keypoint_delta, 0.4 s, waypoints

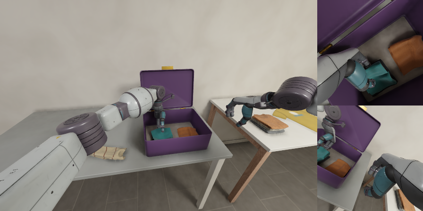R 388 352 474, -2 99 14, -14 -14 98, 50, tips 21 23 153, 30 93 154, 6 93 154. L 23 516 572, 11 66 -75, 9 -75 -65, 31, tips 21 -32 153, 30 -84 155, 6 -84 154. Base. Head -8 30. Camera 1380, 0 50 87, 100 0 0

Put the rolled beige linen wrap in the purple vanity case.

R500500500501501495500499504t500500500i500500500m500500500 L500498501500500499500505506t500501500i500500500m500499500 B500500500 E499500
